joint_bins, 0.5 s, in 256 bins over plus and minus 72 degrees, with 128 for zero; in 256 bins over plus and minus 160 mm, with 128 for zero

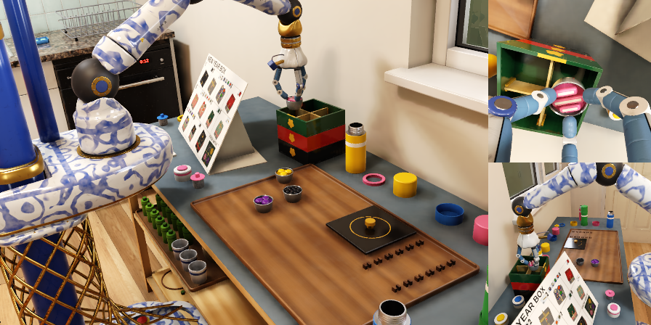R joints -2 50 4 67 -4 62 -72, 646 41 197, 1 -1 -100, 19 98 0, 36, tips 0 -26 146, 22 13 146, -22 13 146. Torso joints 555. Base. Camera -187 -1277 725, 40 81 -43, 88 -47 -8

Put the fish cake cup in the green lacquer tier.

129 134 129 130 128 120 127 37 128 128 128 129 128 128 128 128 128 128 128 128 128
